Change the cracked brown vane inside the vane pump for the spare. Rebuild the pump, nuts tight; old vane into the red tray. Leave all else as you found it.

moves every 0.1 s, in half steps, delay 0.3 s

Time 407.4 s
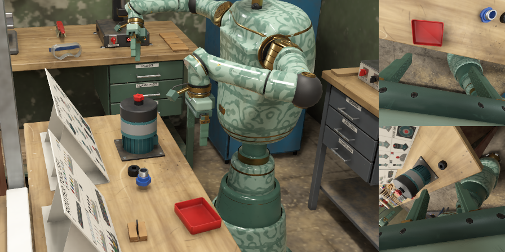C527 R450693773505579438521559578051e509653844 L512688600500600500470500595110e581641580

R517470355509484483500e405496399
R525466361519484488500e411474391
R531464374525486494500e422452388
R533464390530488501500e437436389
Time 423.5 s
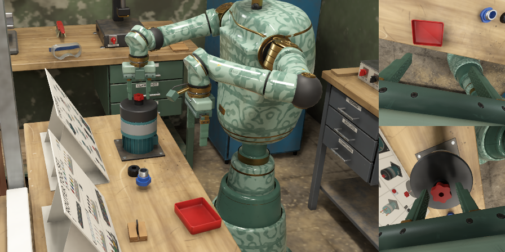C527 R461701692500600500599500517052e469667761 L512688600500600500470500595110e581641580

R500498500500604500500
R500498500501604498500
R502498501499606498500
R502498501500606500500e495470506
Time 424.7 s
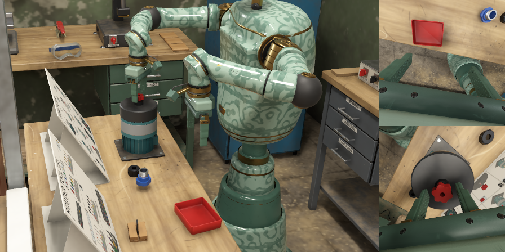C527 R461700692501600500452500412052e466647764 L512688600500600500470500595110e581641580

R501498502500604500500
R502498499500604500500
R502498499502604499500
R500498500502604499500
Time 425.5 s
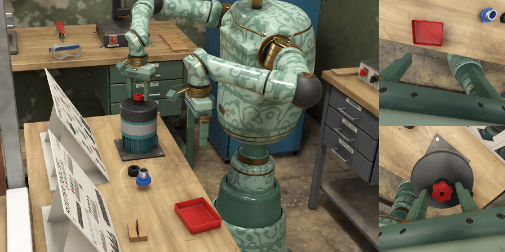C527 R461700692501600500414501551052e468632762 L512688600500600500470500595110e581641580

R502498501500604500500
R501498502502604499500
R500498500502596499500
R500498500500560500500
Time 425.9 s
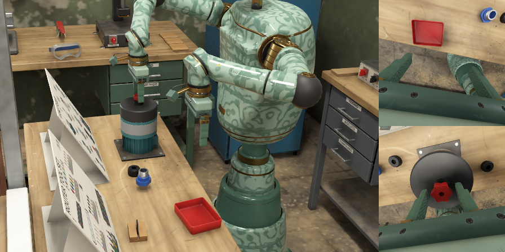C527 R461700692501600499478501598052e470624761 L512688600500600500470500595110e581641580

hold
R501498502500502500500
hold
R502500499500500500460
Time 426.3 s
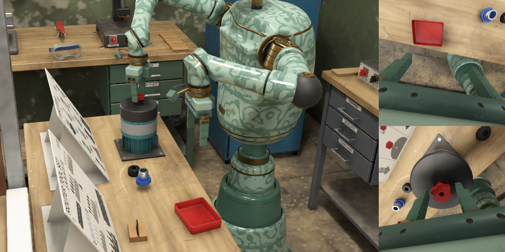C527 R461700692501600499534500594052e473618758 L512688600500600500470500595110e581641580

R502500499500500500460
R501500502500500500460
R501500502500498500490
R501500502500492500490
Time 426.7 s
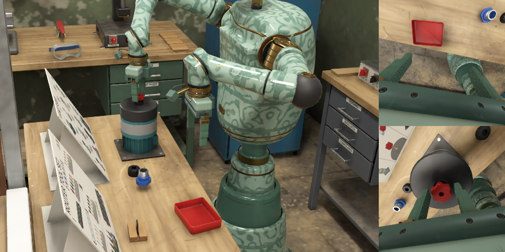C527 R461700692501600499534500594037e473618758 L512688600500600500470500595110e581641580

R501500502500456500490
R501500502500416500500
R502500501498398501500
R502500501498394501500
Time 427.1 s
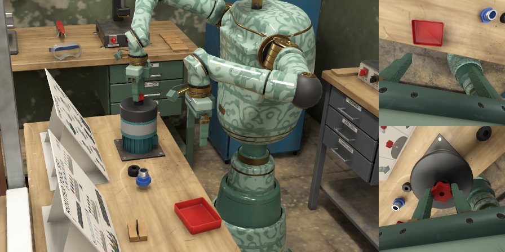C527 R461700692501600499527500596037e473618758 L512688600500600500470500595110e581641580

R502500501498394499500
R502500501498396499500
R502500501498394499500
R502500501498394499500
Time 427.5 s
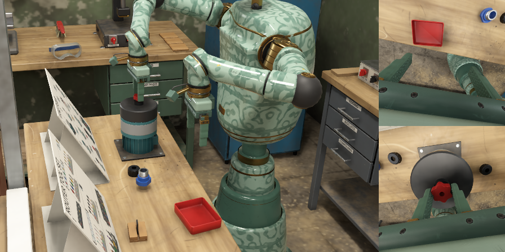C527 R461700692500600500453500588037e470625761 L512688600500600500470500595110e581641580

R502500501498394499500
R502500501499394498500
R502500501499396498500
R502500501499398498500
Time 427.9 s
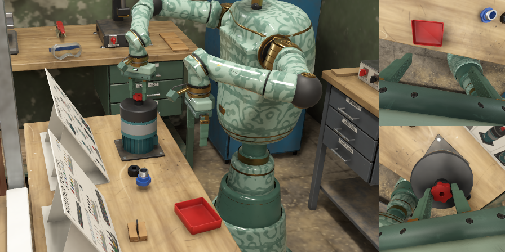C527 R461700692500600500404500527037e467633763 L512688600500600500470500595110e581641580

R502500501499396498500
R502500501499396498500
R502500501499394498500
R502500501499394498500
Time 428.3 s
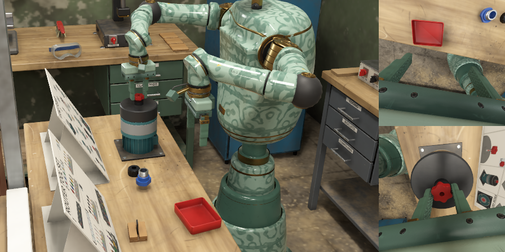C527 R461700692500600500414500449037e466641764 L512688600500600500470500595110e581641580

R502500501499394498500
R502500501499396498500
R502500501499396498500
R502500501500396500500
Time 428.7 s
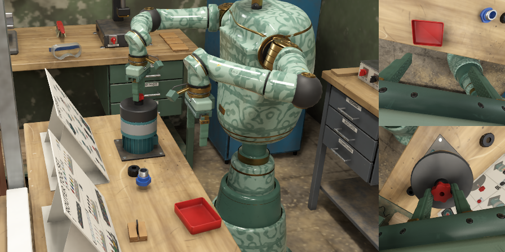C527 R461700692500600500477500403037e466649764 L512688600500600500470500595110e581641580

R502500501500394500500
R502500501500396500500
R502500501498396501500
R502500501498394499500e508540493
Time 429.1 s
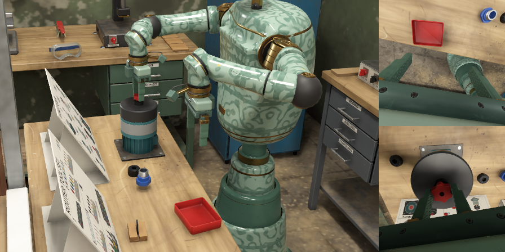C527 R461700692500600500554500416037e467656763 L512688600500600500470500595110e581641580

R502500501500394500500
R502500501500404500500
R502500501499440498500
hold
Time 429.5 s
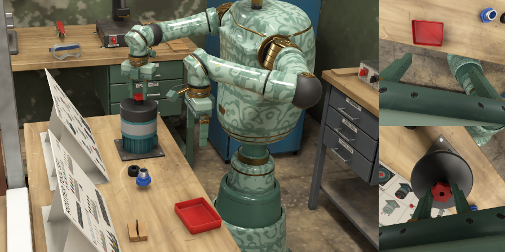C527 R461700692500600500598500481037e468663762 L512688600500600500470500595110e581641580

hold
hold
R502500501500500500515
hold
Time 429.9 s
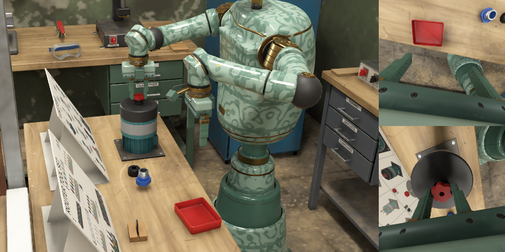C527 R461700692500600500598500518037e469667760 L512688600500600500470500595110e581641580

hold
hold
R500498500499526498500
R500498500500568500500e495484506
R501500502500596500500
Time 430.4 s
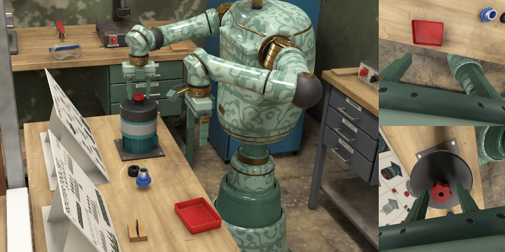C527 R461700692500600500598500519052e469667761 L512688600500600500470500595110e581641580

R501500502500604500500
R500498500500604500500
R500498500500604500500
R502498501500604500500
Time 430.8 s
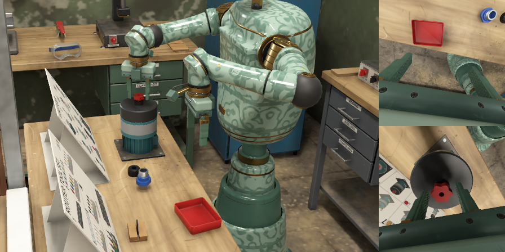C527 R461700692500600500597500475052e468664762 L512688600500600500470500595110e581641580

R502498501500604500500e496474501
R500498500501604498500
R500500500501604498500
R502500501500604500500
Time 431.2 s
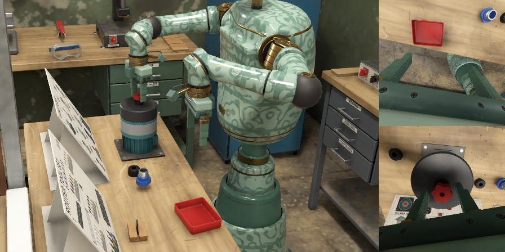C527 R461700692500600500549500413052e467655763 L512688600500600500470500595110e581641580

R502498501501604502500
R501498502502604499500
R500498500502606499500
R500498500500604500500
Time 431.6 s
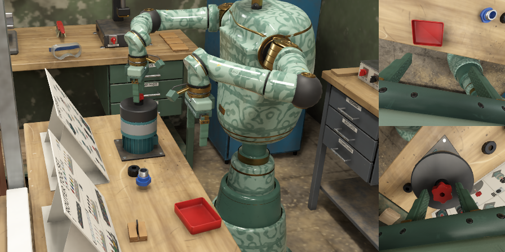C527 R461700692501600500471500404052e466649764 L512688600500600500470500595110e581641580

R500498500500604500500
R501500502500604500500
R500498500500606500500
R502498499500604500500
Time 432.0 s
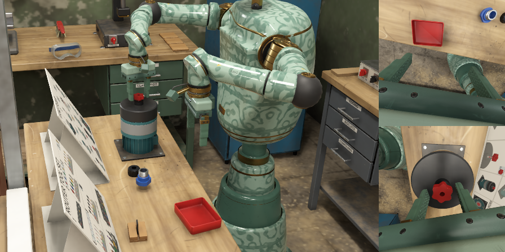C527 R461700692501600500411501455052e466641764 L512688600500600500470500595110e581641580

R502498499502602499500
R501500502502604499500
R501498502500606500500
R501498502500606500500
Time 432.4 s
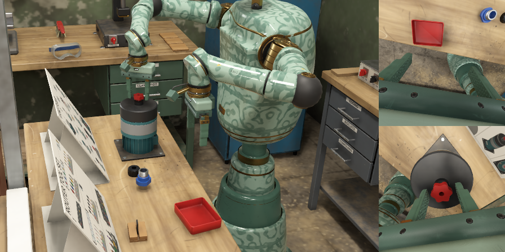C527 R461700692501600499406501533052e467633763 L512688600500600500470500595110e581641580

R500498500500604500500
R500500500500602500500
R501500502502604499500
R502498501502580499500
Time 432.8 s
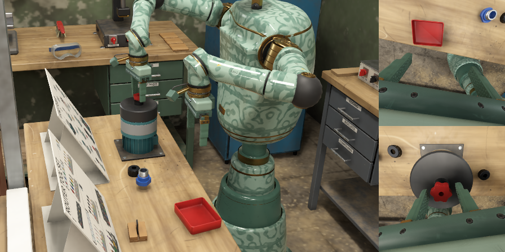C527 R461700692501600499459501591052e470625761 L512688600500600500470500595110e581641580

R500498500500538500500
hold
hold
hold
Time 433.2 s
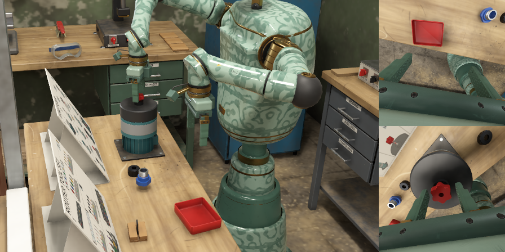C527 R461700692501600500530500595052e472618758 L512688600500600500470500595110e581641580

R502498501500498500460
R502498501500500500460
R501498502500500500462
hold
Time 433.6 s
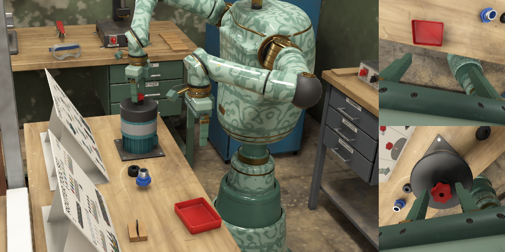C527 R461700692501600499534500594051e473618758 L512688600500600500470500595110e581641580

R501500502500476500500
R502500501500432500500
R502500501500402500500
R502500501498396501500
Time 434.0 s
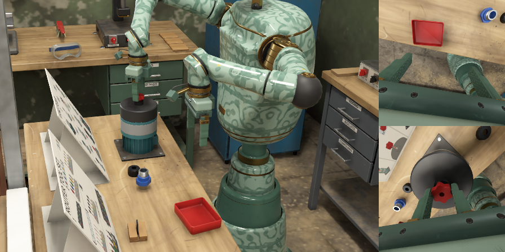C527 R461700692501600499531500595037e473618758 L512688600500600500470500595110e581641580

R502500501498394501500
R502500501498392499500
R502500501498394499500
R502500501498394499500
